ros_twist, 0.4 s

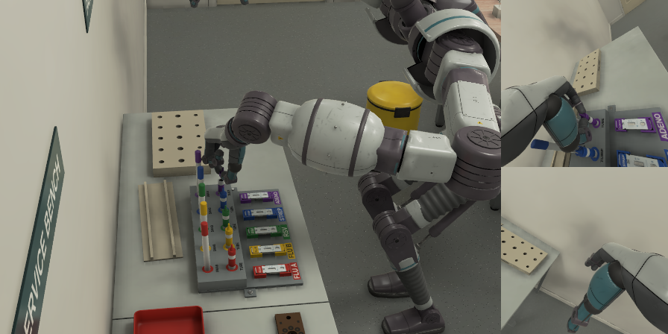R 658 -160 283, 0 0 -100, 100 0 0, 119, tips 21 -14 152, 30 130 154, 6 130 155. L 705 423 83, 14 2 -99, -48 88 -5, 2, tips 24 -40 133, 27 -70 135, 9 -56 79. Camera 792 1739 1014, -10 -82 -57, -99 11 1

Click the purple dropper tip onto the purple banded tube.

right_twist: {linear: {x: 0.000, y: 0.000, z: 0.000}, angular: {x: 0.00, y: 0.00, z: 0.00}}
right_gripper: {position: 0.119}
right_thumb: {thumb_x: 0.000, thumb_y: 0.000, thumb_z: 0.000}
right_index: {index_x: 0.000, index_y: 0.000, index_z: 0.000}
right_middle: {middle_x: 0.000, middle_y: 0.000, middle_z: 0.000}
left_twist: {linear: {x: 0.009, y: -0.005, z: -0.013}, angular: {x: 0.00, y: 0.00, z: 0.00}}
left_gripper: {position: 0.000}
left_thumb: {thumb_x: 0.000, thumb_y: 0.000, thumb_z: 0.000}
left_index: {index_x: 0.000, index_y: 0.000, index_z: 0.000}
left_middle: {middle_x: 0.000, middle_y: 0.000, middle_z: 0.000}
